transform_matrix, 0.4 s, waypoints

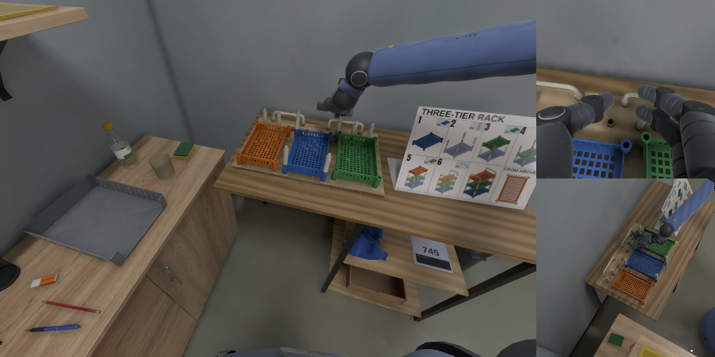R 974 -326 163, 79 -20 -58, -24 -97 0, 30, tips 0 -27 177, 15 25 178, -15 25 178. Base. Camera 137 -10 628, 69 -3 -72, -5 -100 0
matrix: 0.565 -0.240 0.789 0.974 -0.139 -0.971 -0.196 -0.326 0.813 0.001 -0.582 0.163; gripper: 0.030; thumb: 0.000 -0.027 0.177; index: 0.015 0.025 0.178; middle: -0.015 0.025 0.178
base: 0.000 0.000 0.000

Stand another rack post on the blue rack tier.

matrix: 0.547 -0.313 0.776 0.972 -0.183 -0.950 -0.255 -0.362 0.817 -0.003 -0.577 0.144
